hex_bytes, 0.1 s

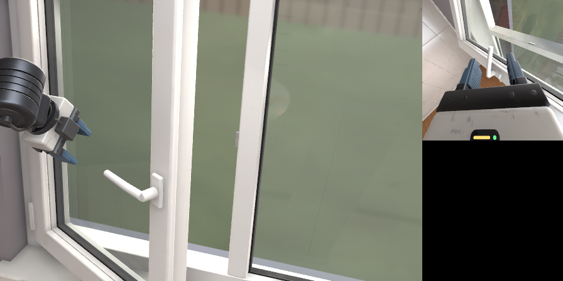R -235 538 1092, 40 74 54, 31 -66 68, 51. Camera 2041, 2 43 90, 100 -6 0

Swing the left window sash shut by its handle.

7A175085A6D27A083C747
